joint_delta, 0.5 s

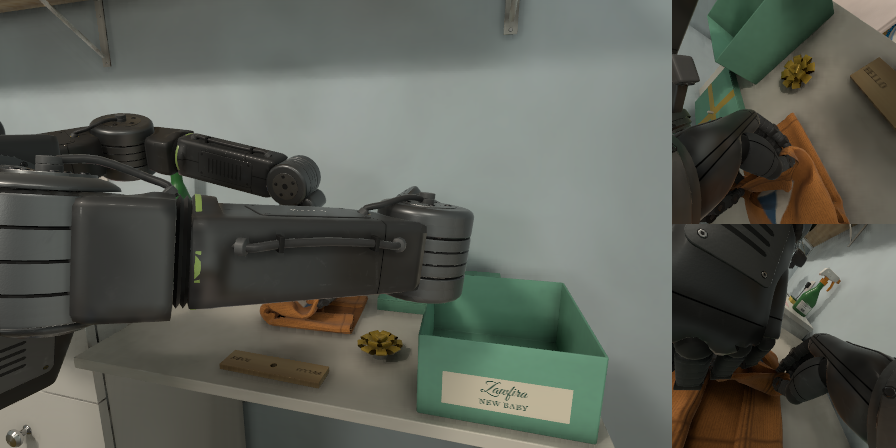R joints 80 39 -84 66 137 -66 -71, 580 -125 50, -7 31 -95, 7 95 31, 2, tips 14 35 102, 18 49 104, 3 51 105, -10 47 103, -23 48 91. L joints 102 -7 -105 72 97 -63 13, 482 -151 50, -7 37 -93, -41 84 36, 1, tips 13 -35 103, 17 -49 104, 3 -48 104, -10 -45 103, -24 -46 92. Torso joints 573. Base. Camera -58 -512 326, 84 50 -22, 50 -86 -2

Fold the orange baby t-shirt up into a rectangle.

R497500502497502500496498t500506498i500494498m500497499r500500500l500500500 L492500508498488492505499t502491497i500506498m500502499r500500500l500500500 T499 B500500500
